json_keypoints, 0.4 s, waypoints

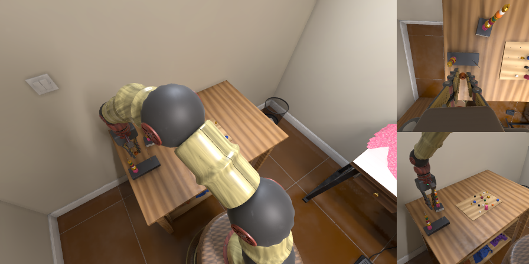R 522 400 223, 0 -1 -100, 44 -90 1, 17. Base. Camera 49 183 977, 57 -11 -81, -18 -98 0
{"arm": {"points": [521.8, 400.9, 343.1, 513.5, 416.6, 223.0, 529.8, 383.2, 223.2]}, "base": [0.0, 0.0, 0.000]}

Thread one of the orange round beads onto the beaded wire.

{"arm": {"points": [519.2, 448.6, 335.9, 513.1, 462.3, 215.9, 524.5, 434.9, 215.9]}, "base": [0.2, -0.1, 0.000]}
